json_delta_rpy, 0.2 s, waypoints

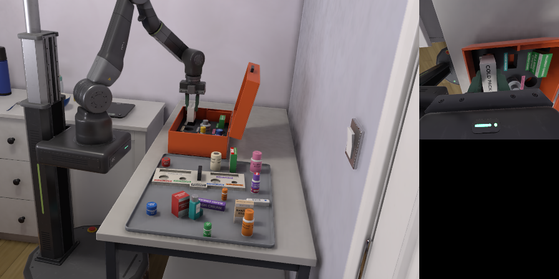R 390 288 941, 1 0 -100, 100 10 1, 31. Camera 800 -1412 1511, -17 91 -38, 98 21 6

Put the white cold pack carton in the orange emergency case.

{"arm": {"position": {"x": 0.6, "y": -1.7, "z": 0.3}, "grip": 0.26}}
